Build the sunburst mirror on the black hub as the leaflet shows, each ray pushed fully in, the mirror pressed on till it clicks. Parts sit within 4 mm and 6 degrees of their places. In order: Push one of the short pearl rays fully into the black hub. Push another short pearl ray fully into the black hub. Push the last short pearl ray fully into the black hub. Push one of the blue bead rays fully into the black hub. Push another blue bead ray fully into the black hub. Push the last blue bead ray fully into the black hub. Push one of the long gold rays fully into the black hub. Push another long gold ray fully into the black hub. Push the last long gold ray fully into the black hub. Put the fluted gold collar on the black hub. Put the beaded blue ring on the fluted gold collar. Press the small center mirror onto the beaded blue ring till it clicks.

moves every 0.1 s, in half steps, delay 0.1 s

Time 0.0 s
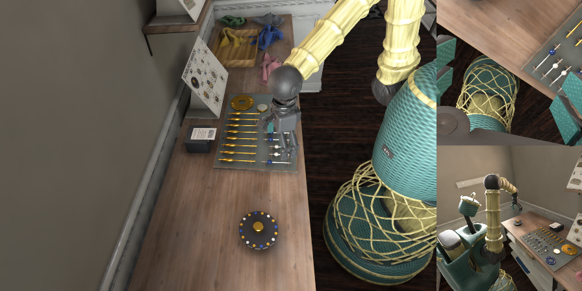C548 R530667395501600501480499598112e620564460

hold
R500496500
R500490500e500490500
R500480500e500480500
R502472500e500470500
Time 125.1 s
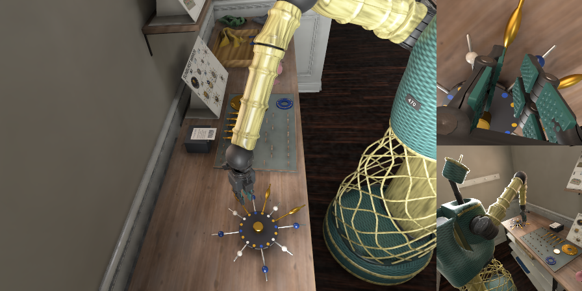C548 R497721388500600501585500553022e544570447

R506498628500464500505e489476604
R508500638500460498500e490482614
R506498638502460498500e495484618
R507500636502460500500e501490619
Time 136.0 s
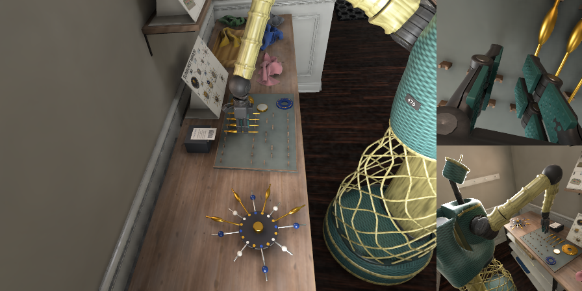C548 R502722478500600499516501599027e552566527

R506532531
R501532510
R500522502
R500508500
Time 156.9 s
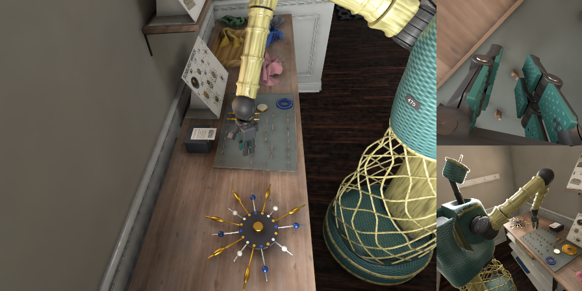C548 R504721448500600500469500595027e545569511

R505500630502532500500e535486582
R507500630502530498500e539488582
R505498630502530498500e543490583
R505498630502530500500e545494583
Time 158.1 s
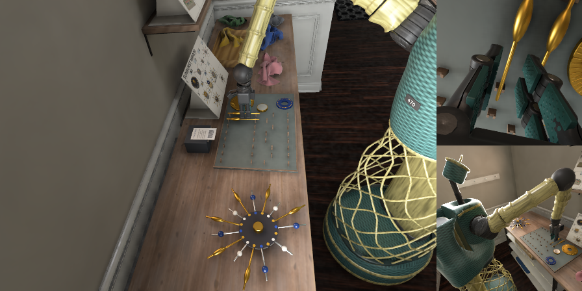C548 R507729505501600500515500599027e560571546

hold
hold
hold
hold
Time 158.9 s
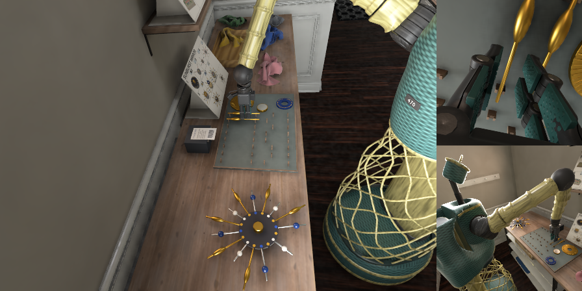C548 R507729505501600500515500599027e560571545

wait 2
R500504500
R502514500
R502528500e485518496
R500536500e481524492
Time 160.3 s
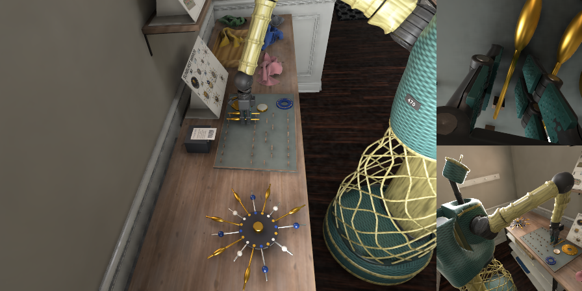C548 R507737505501600500516500599027e556576543

hold
hold
hold
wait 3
R500490498
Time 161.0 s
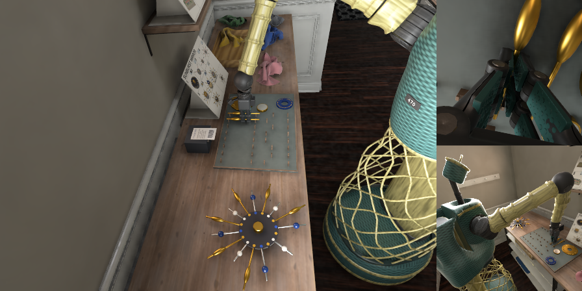C548 R507737505501600500516500599005e556576543

R500478498
R502452498e524472515
R503434494500498500500e535462518
R503436475500490500500e525464505
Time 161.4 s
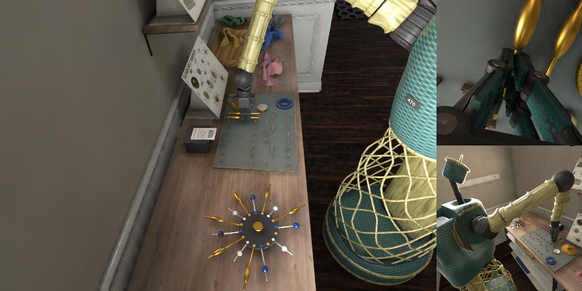C548 R507730504500600500516500599005e560570545

R506452449502482500500e506472483
R505474417502472500500e483482458
R510490388500464500500e468490440
R512498373500458500500e458498427
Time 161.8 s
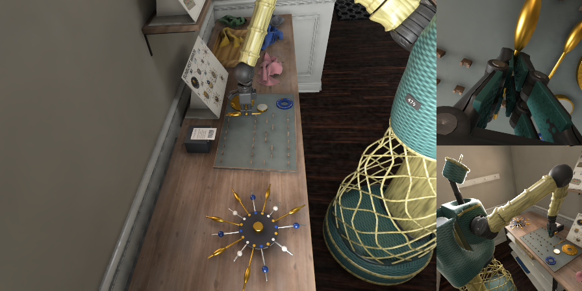C548 R508721491500600501499499600005e558565537

R513500367500456500500e458504423
R513500363498454500500
R513500365498454498500
R513498365498454498500e464512420
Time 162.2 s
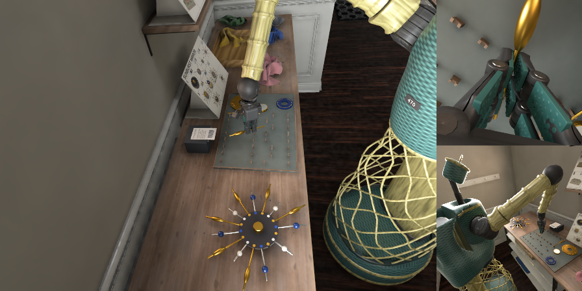C548 R511721462500600501465499594005e548566517

R513498367498454500500e466516422
R513500367498454500500e467518419
R513500367498456500500e471522417
R513500365498456500500e475524416
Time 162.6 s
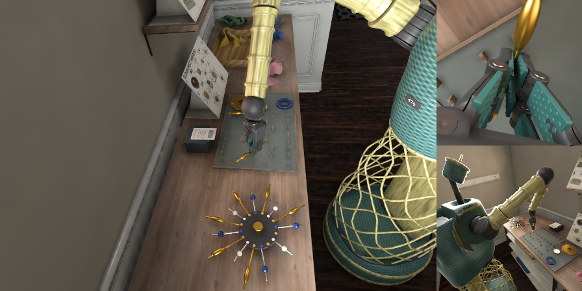C548 R513721432501600501435500576005e541570498

R513500365498454500500e477526414
R513498369498454500500e479528416
R513498365498454500500e481532416
R513500365498454500500e485536413
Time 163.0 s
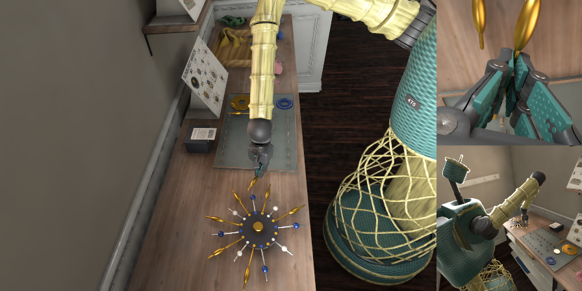C548 R516721402501600501413500549005e536576479

R513500365498454500500e489538413
R511500367498456502500e493540412
R511500369498456502500e495542412
R513500369498454500500e499544411
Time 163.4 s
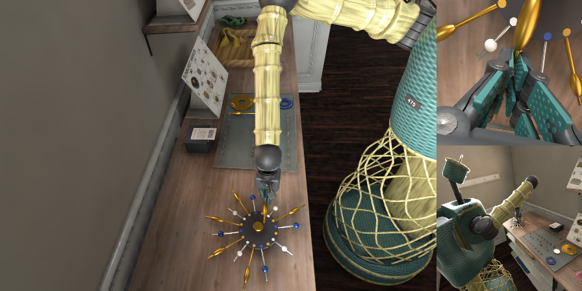C548 R519721373500600501401500516005e534586459

R513500367498454500500e504546407
R511500367500456502500e508550408
R511500369500456502500e512554408
R513510379498458500500e517554411
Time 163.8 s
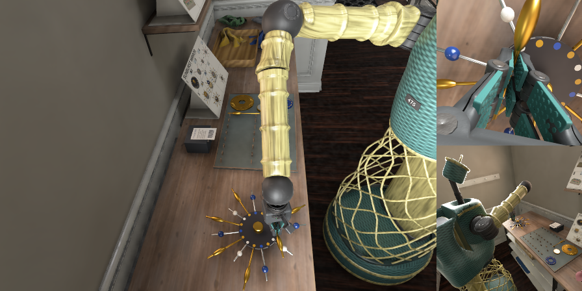C548 R522721343501600502402501480005e536597438

R511520396498464502500e518556419
R506536425498474502500
R500550456498484502500
R496550486
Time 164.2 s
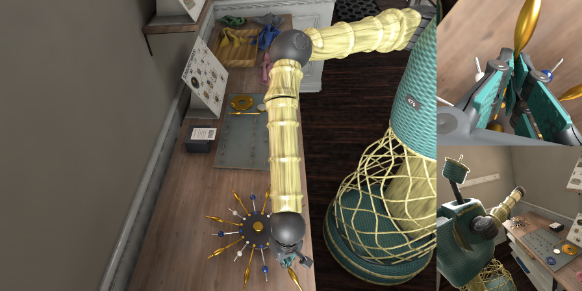C548 R524727323501600502410501457005e540610423

R495542505
R493526511498500500500
R497512508
hold
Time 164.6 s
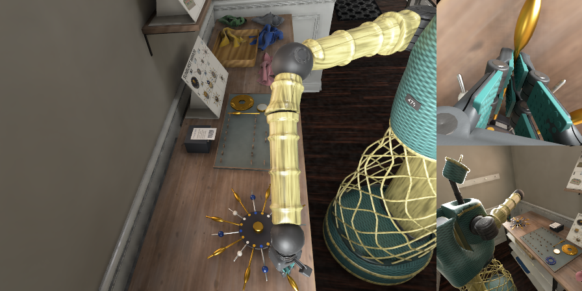C548 R523735323500600501411500455005e539613423

R498500502
hold
hold
hold
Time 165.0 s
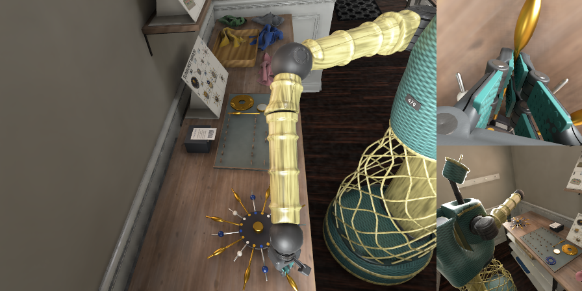C548 R523735323500600501410500455005e539613423

hold
R500500502
hold
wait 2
R500498502
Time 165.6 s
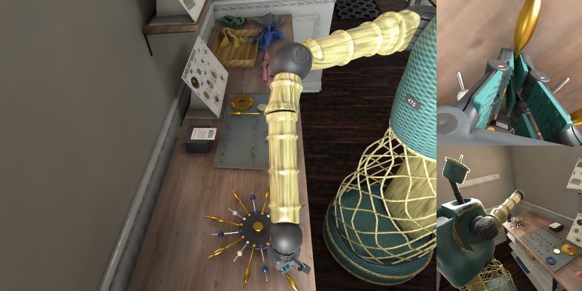C548 R523735323500600501410500456005e539613423

R499498506
R496500513
R492500519
R487500528e489498526
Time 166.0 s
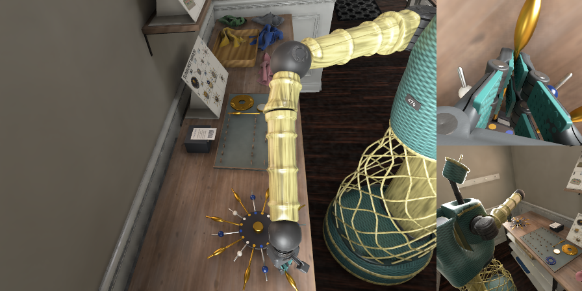C548 R522735326500600501410500456005e538612425

R486500530e488498532
R485500528
R489500524
R494500515
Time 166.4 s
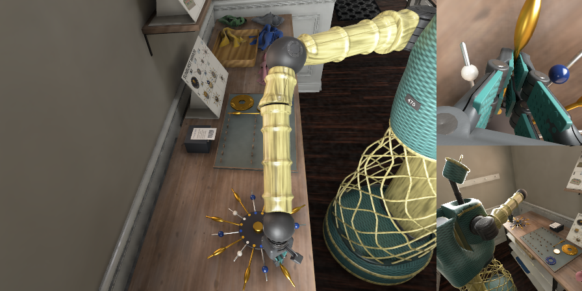C548 R519735332500600500410500456005e536611431

hold
R499500504
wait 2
R499500504500500500516
hold
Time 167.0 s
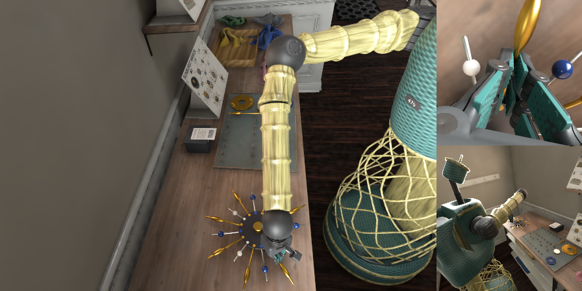C548 R519735332500600500411500455005e536611431

hold
hold
R500494498
R500484498
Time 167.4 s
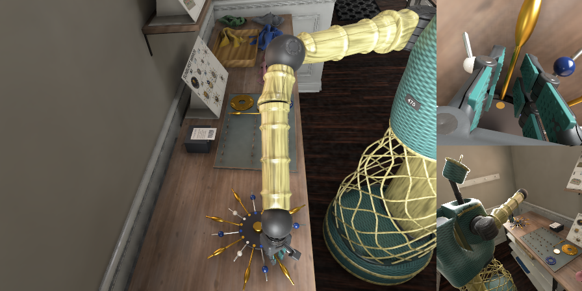C548 R518735333500600500411500455022e536611432

R500466502
R501444504500502500500e500464514
R500440518500508500500e497458527
R499454542500514500500e495454541
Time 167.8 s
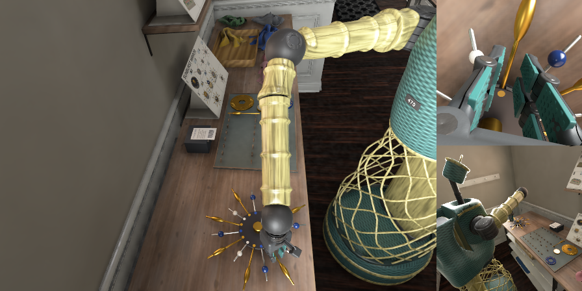C548 R518726334500600500410500457022e536603435

R496474575500524500500e490456562
R493488606500536500500e488454580
R492498626502544498505e489454590
R493500634502546498500e494452594
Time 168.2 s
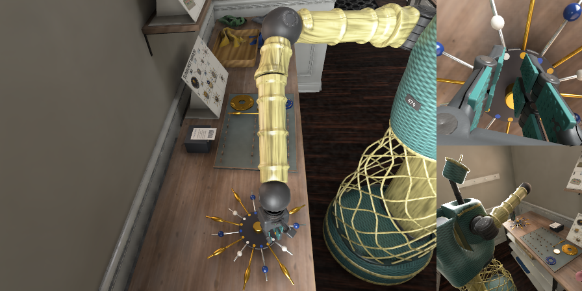C548 R517721353499600500403499478022e534593452

R493500636500546500500e498454595
R493500636500548500500e502458596
R491500638502548498500e508458594
R491500638502546498500e512460591
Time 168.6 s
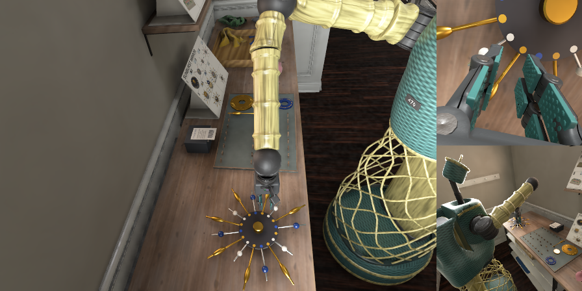C548 R516721383499600500401499514027e534582473

R493500636502546498500e514464593
R491500636502548500500e518468592
R491500638502548500500e522470592
R493500636502546500500e526472591
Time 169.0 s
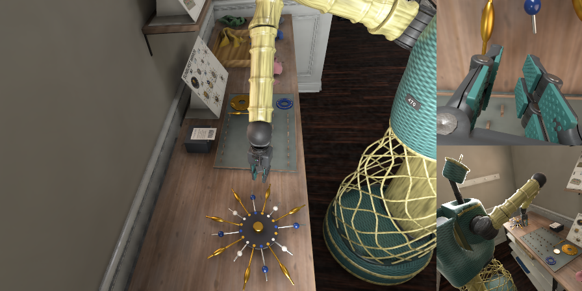C548 R514721413500600500412500548027e538575494

R491500636502546500500e528476591
R491500636502546500500e532480591
R491500636502546500500e536480590
R491500636500546500500e537484588
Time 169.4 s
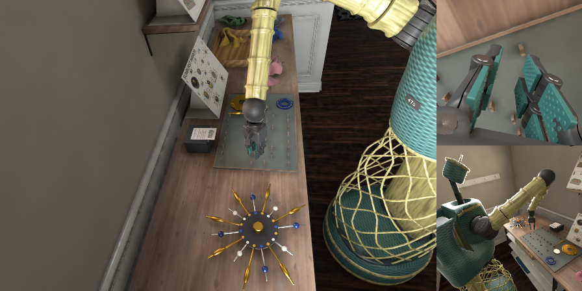C548 R512721443500600500435500576027e546570515

R493498638502548500500e542486589
R493498636502548500500
R491500636502546500500e547494583
R491500636502546500500e549498584
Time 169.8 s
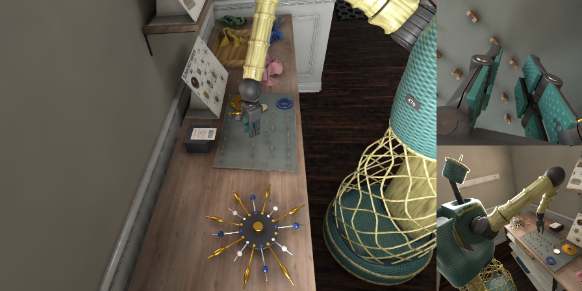C548 R511721474500600500466500594027e556568536

R491498634502546500500e550500578
R491498634502546500500e552502574
R493504620502540500500e544506563
R494510598502534500500e530510547
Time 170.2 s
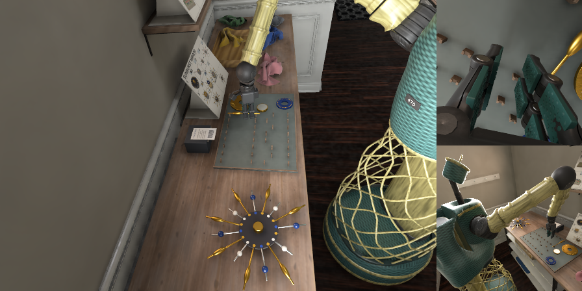C548 R509721503500600500501500600027e567569553

R494520567502524500500
R498532534502512500500
R500532512502504500500
R500520502
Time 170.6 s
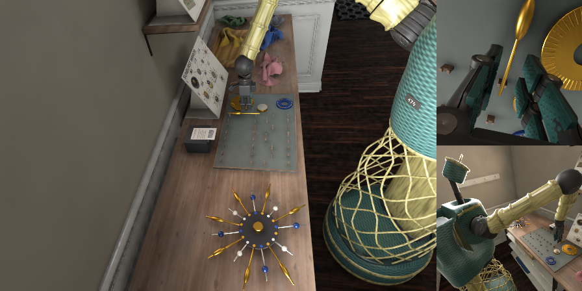C548 R509726516501600499515500599027e568572557

R500510498
R500502498
hold
hold
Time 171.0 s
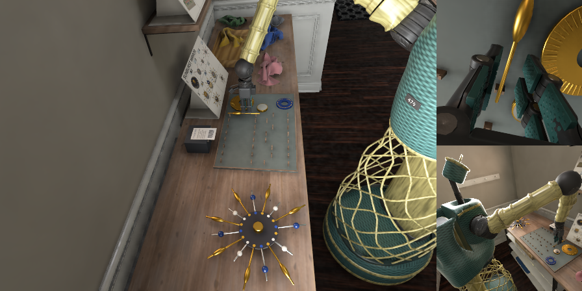C548 R509729516501600500516500599027e566574556

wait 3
R500498498
hold
hold
R502504498
R502514498
R500526498e487516496
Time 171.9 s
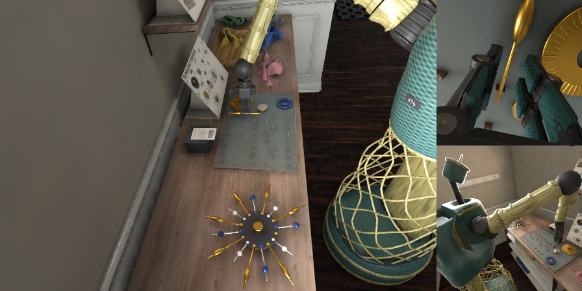C548 R509730516501600500516500599027e565574555

R500536500e483524494
R500530500e485520494
R500518498e489512495
R502506498e496504499
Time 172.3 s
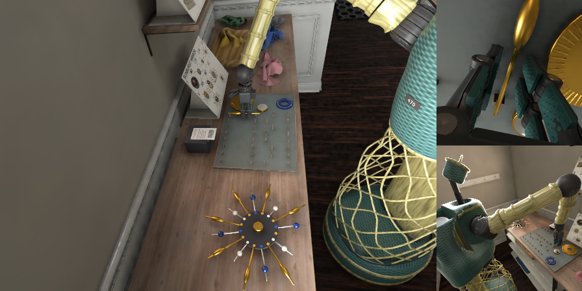C548 R508736516501600500516500599027e562578554

hold
hold
hold
R500500500500500500473
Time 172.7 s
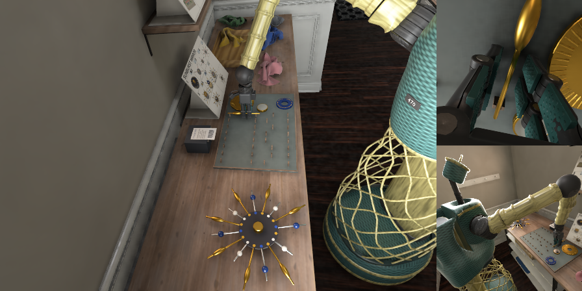C548 R508737516501600500516500599027e562578554

hold
hold
hold
hold
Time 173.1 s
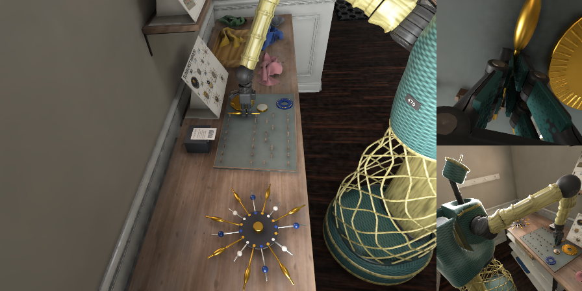C548 R508737516501600500516500599005e562579554

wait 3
R500488498
R502474498
R501450496
R503432492500496500500e534462514
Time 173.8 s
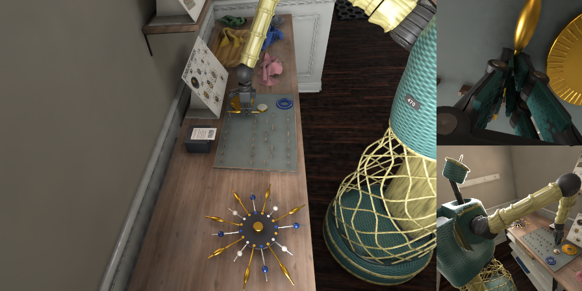C548 R508731515500600500516500599005e565575555

R507436473500486500500e527466507
R511454446502474500500e507474489
R515476411502458500500e481482464
R521494382500444498500e463490444
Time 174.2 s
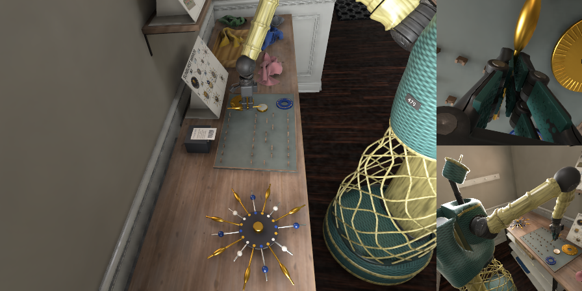C548 R511721504500600500496500600005e567568552

R528500369500436500500e453494431
R527498365500436500500e453496429
R529498363498434500500e452500425
R529500363498432500500e454504421
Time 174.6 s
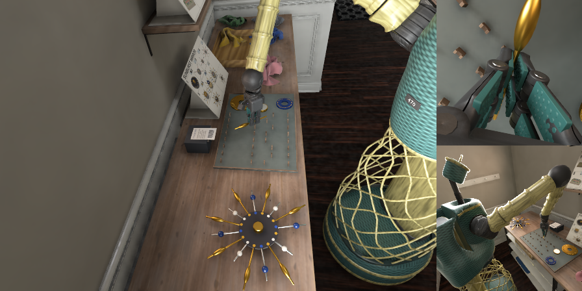C548 R517721475500600501448499586005e556567535

R527500363498432500500e455508417
R527500363498434498500e457510415
R529500363498434498500e461512412
R529500363498434500500e462516410
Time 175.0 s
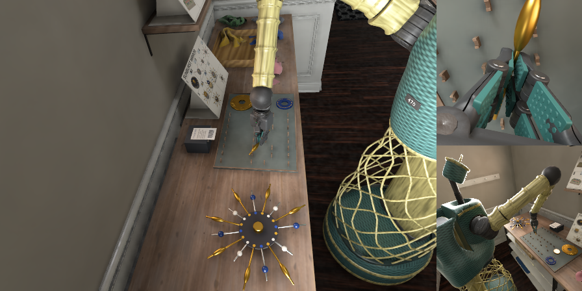C548 R522721449500600501416500555005e548568520

R527500363498432500500e466518408
R527500363498432500500e470520405
R527500363498434500500e472524407
R527498365498434500500e476526408
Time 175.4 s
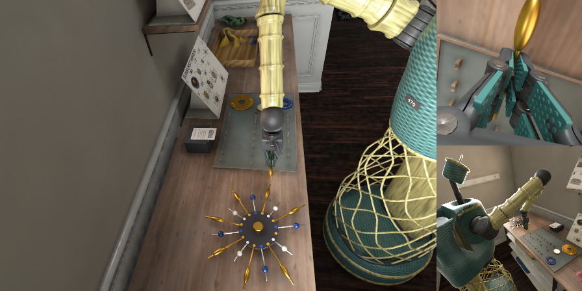C548 R529721415500600501400500499005e539573493

R527498365498434500500e480530406
R529500363498434498500e484534405
R527500363500434500500e486536405
R525500366498434500500e490538407
